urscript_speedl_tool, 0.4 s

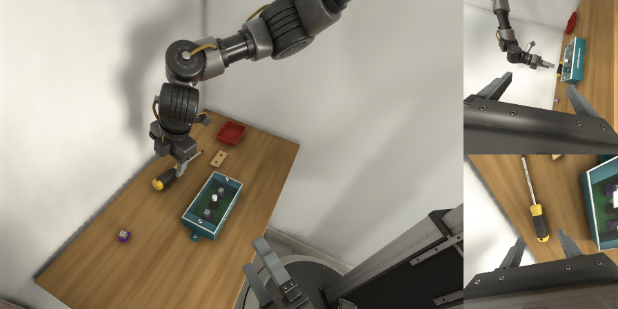R -118 499 417, -19 98 7, 78 19 -60, 66. L 82 433 152, -48 0 88, 0 100 0, 110. Camera 1326, 7 73 68, 100 -10 0

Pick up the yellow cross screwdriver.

speedl(in_tool([-0.008, 0.000, 0.068, 0.00, 0.00, 0.00]), a=5) # right
rq_move(143) # right
speedl(in_tool([0.000, 0.000, 0.000, 0.00, 0.00, 0.00]), a=5) # left
rq_move(0) # left
